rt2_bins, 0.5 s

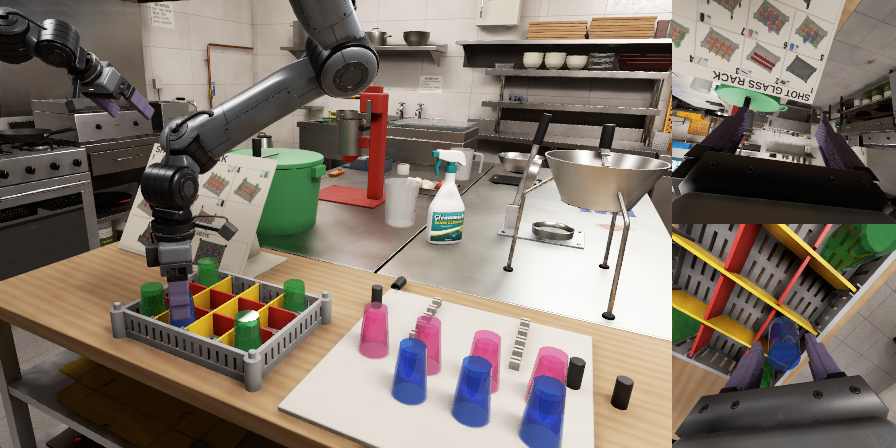R 155 -37 924, 0 -1 -100, -77 -64 1, 58. L 423 309 1216, 77 0 -64, 0 100 0, 94. Base. Camera -406 -550 1307, 88 36 -31, 38 -92 3

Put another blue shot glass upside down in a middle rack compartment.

0 130 83 164 128 128 128 90 128 128 128 128 128 128 0 128 128 128
